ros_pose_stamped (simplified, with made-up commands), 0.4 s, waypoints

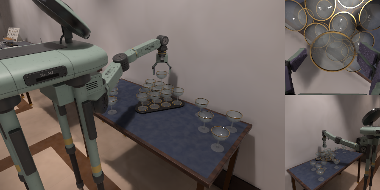R 883 99 233, 0 0 -100, -64 77 0, 106. Base. Camera -186 -748 714, 64 63 -44, 69 -72 -3
pose: {position: {x: 0.8831, y: 0.0994, z: 0.2329}, orientation: {x: -0.338, y: 0.941, z: 0.001, w: 0.001}}
gripper: {position: 0.1059}
base: {forward: 0.0000, left: 0.0000, turn_left: 0.000}

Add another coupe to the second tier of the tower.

pose: {position: {x: 0.8731, y: 0.0667, z: 0.2961}, orientation: {x: -0.331, y: 0.944, z: 0.002, w: 0.002}}
base: {forward: 0.0001, left: 0.0003, turn_left: 0.000}
